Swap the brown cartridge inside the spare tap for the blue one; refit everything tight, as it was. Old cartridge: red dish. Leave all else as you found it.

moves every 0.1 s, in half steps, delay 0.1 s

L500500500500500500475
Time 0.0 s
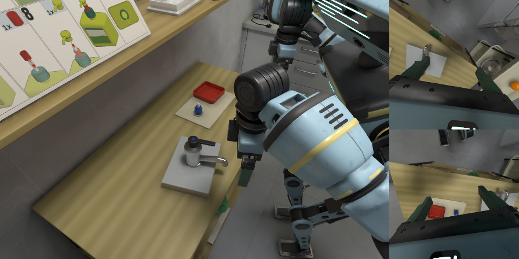C545 R571614428500600500487500401110e584573502 L529614336499600500488500401110e578581279

L498502512
L495506531
L489510555
L482514576500502500500
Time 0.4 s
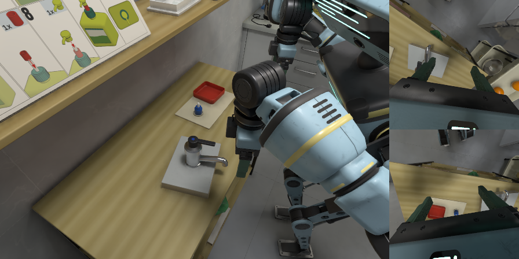C545 R571614427500600500487500401110e584573502 L528615340499600500488500401085e577580281

L481518590e456484562
L480520597e457484568
L480520597e458488574
L480520597e460494576
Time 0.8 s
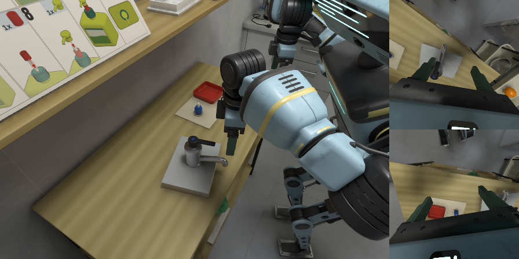C545 R571614428500600500487500401110e584573502 L524619360499600500487500401085e567577294

L480518597500502500500e463496579
L480518597e465500583
L480518597e470502586
L480518597500502502500e474506588
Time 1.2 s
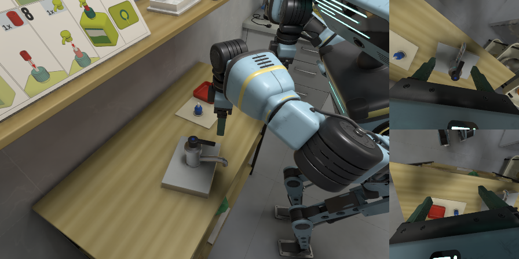C545 R571614428500600500487500401110e584573502 L520623381500600499486499401085e559576312

L480518597e479510591
L479520595e483512594
L482518586e491512589
L485514578502502500500
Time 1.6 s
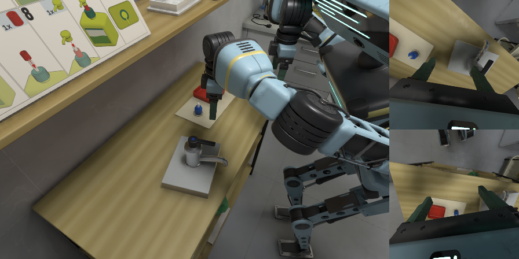C545 R571614428500600500487500401110e584573502 L516627402499600499485499401085e554578333

L488512559
L491508540
L495504521500500502500
hold
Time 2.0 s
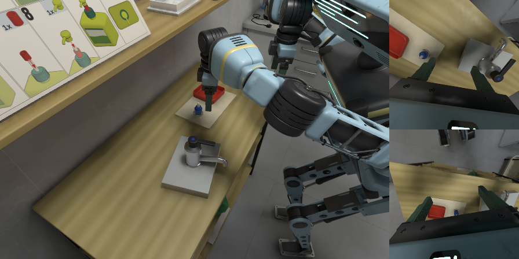C545 R571614428500600500487500401110e584573502 L514629414500600500484500401085e553581347

hold
L500500500
B501502502
B505508507
B510517513
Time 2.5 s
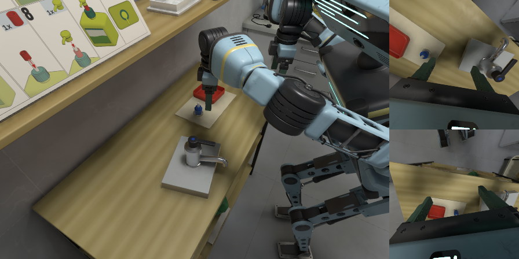C545 R571614427500600500487500401110e583573501 L513629414499600500484500401085e553581348

L495502495 B514524518
B517529522
B518531524
B517530523
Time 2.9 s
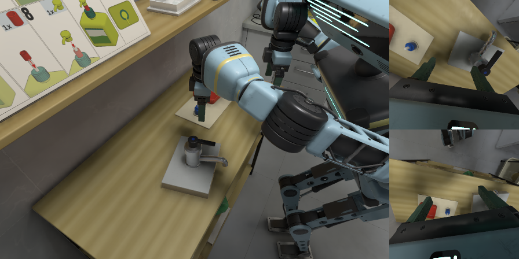C545 R562614414500600500492500400110e572573489 L506629398499600500489500401085e550581334

B515526520
B512521516
B507513511
B503505504
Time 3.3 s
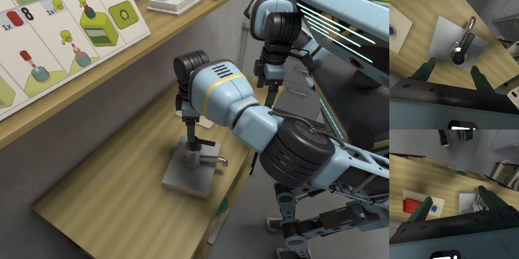C545 R553614397501600500499500400110e558573472 L498629377499600500496500400085e546581316

hold
hold
hold
hold
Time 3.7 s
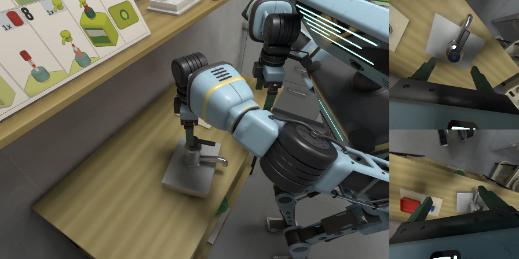C545 R553614396500600500499500400110e557573470 L497629376499600500496500400085e545581314

hold
hold
hold
L504516501
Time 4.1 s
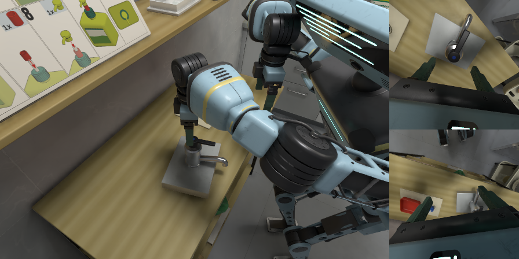C545 R553614395500600500499500400110e557573470 L497629375499600500496500400085e545581314

L509534503500500500475
L506546501
L504548501
L502540500
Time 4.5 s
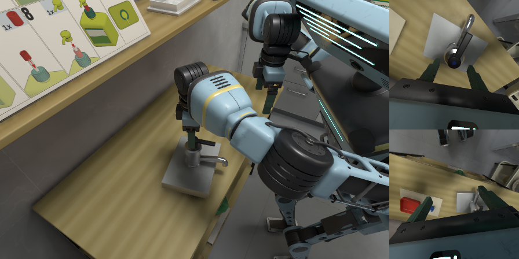C545 R552614395500600500499500400110e557573470 L498637376499600500496500400060e544584313

L500528500
L500514500
hold
hold
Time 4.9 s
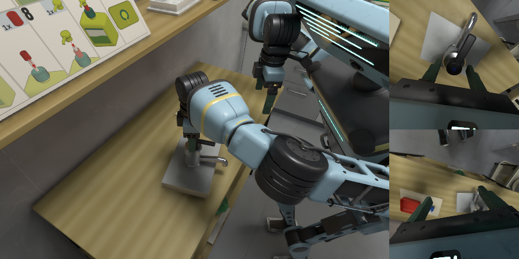C545 R552614395500600500499500400110e557573470 L499642376499600500496500400060e543587312

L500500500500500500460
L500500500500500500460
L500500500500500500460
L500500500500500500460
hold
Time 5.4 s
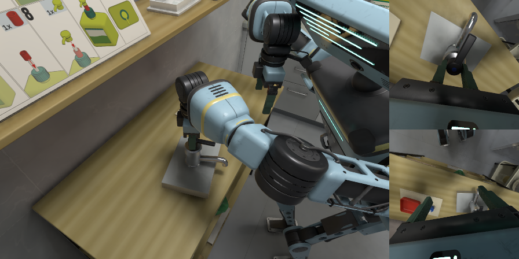C545 R552614395500600500499500400110e557573470 L499642376499600500496500400033e543587312

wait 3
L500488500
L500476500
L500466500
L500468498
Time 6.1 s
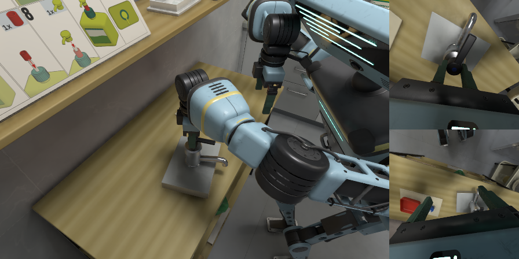C545 R552614395500600500499500400110e557573470 L499639376499600500496500400032e544586312

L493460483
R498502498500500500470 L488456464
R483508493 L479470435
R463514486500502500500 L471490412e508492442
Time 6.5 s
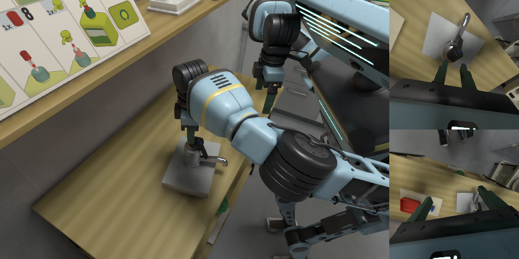C545 R552614395500600500499500400103e556573470 L497631372499600500496500400023e545583310

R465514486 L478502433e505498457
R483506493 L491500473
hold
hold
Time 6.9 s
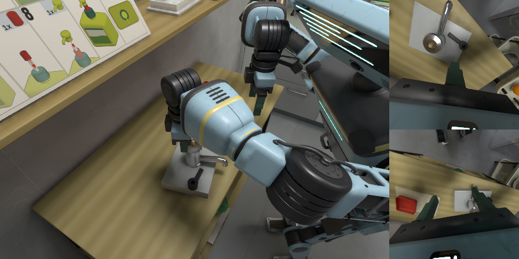C545 R546616393501600500498500400080e554575468 L493630358499600500496500400000e546582302

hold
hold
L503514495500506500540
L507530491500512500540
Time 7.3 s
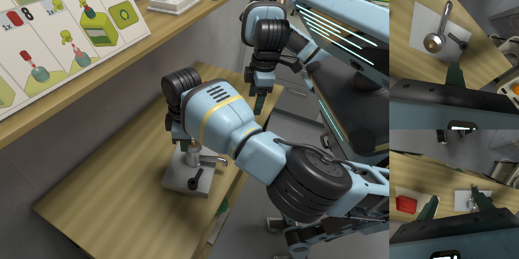C545 R546616393500600500498500400080e554575468 L493630359499600500496500400000e546582302

L510548484500520500540
L513560480500526500539
L514566477500528500500
L514568477500528500500
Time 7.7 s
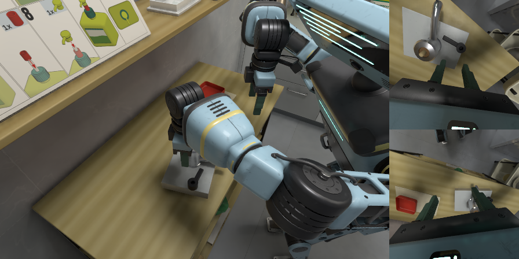C545 R546616393500600500498500400080e554575468 L495639356499600500482499402046e545586296

L513560480500526500500
L510550484500522500500
L506536489500516500500
L505524491500510498500e501504494
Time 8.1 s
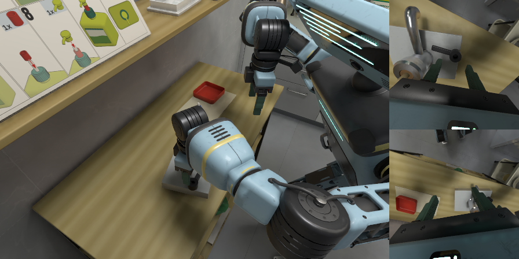C545 R546616393500600500498500400080e554575468 L498652351498600500463499407057e545593290

L503510495e503496495
Le502498498
hold
hold
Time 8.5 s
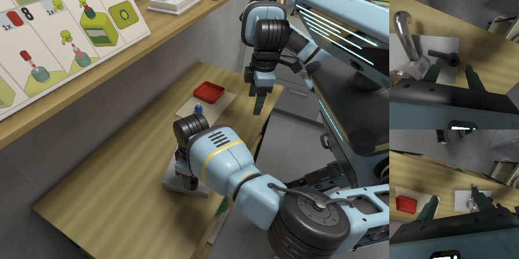C545 R546616393500600500498500400080e554575468 L498656350499600500459499409057e545594289

L500518500
L500534502
L500538502
L500532500
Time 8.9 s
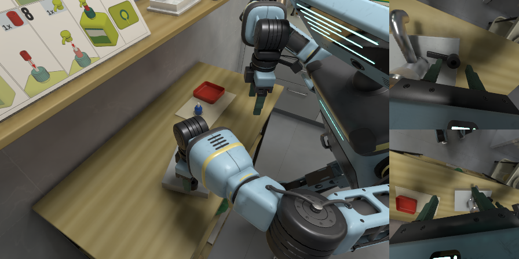C545 R546616393500600500498500400080e554575468 L498659350499600500459499409057e545595289

L500518500
hold
L500500500
L500500500500500502460
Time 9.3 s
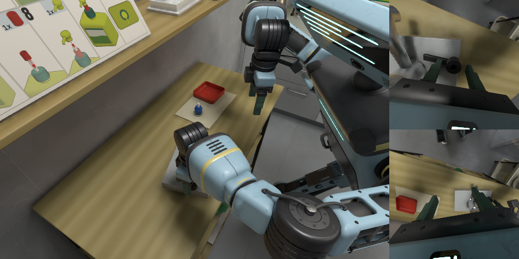C545 R546616393500600500498500400080e554575468 L498663350499600500459499409057e544598289

L500500500500500500460
L500500500500500500460
L500500500500500500460
hold
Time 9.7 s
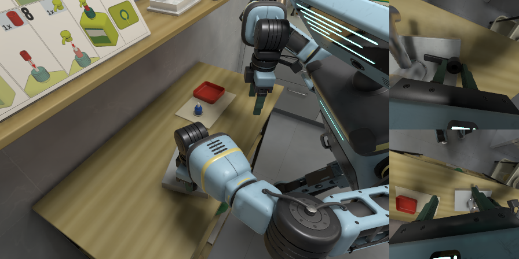C545 R546616393500600500498500400080e554575468 L498663350499600500459499409033e544598289

hold
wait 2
L500482500
R496502499 L498462498500498500500
R481508493 L491440485500490500500
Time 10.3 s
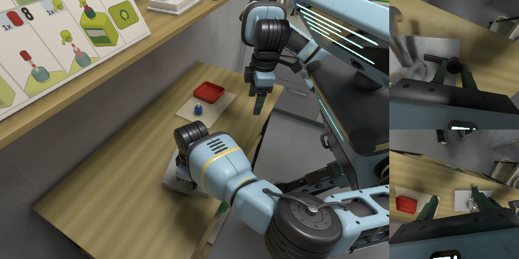C545 R546616393500600500498500400080e554575468 L498661350499600500459499409033e544597289

R461516484500502500500 L482432467500484500500
R435526474500506500500 L466448443500480500500
R415534468500506500500 L454470421500480500500e510490476
R405540463500506500500 L449486411500482500500e510496476
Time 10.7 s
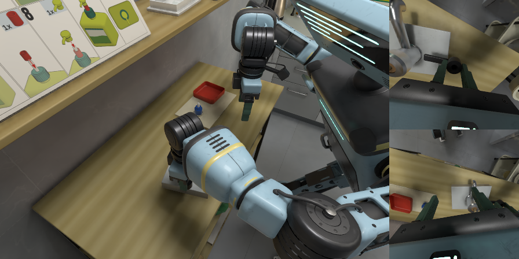C545 R536621389501600500496500400080e552578464 L493649341499600500471499404033e546592286

R403540464500506500500 L449488411500482500500
R405538463500506502500e480520441 L454490423500484500500
R405538463500506502500 L462492433500486500500
R413534468498506502500 L472496452498490500500
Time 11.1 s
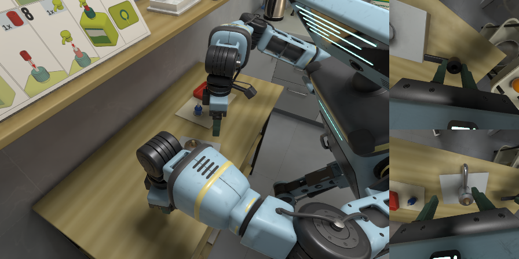C545 R515629381501600501491501400080e546584452 L482646323499600500484500401033e548592281

R426530472498504502500 L481498469498494502500
R444522479500504502500 L492498487
R463514486
R483506493 L500498500500500500500
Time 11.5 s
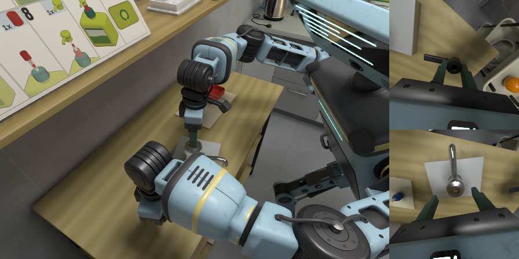C545 R500635376501600501488501401080e543589439 L479646317499600500488499401033e548593281

hold
hold
hold
R500518502
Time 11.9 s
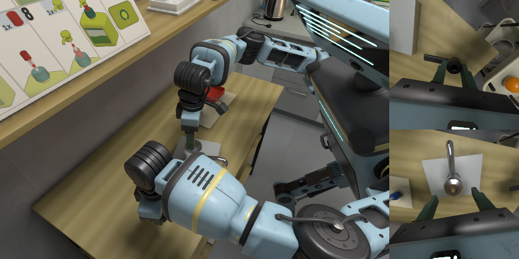C545 R499636376501600501488501401080e543589437 L479646317499600500488499401033e548593281

R501540504
R501556506
R500558502
R502548500
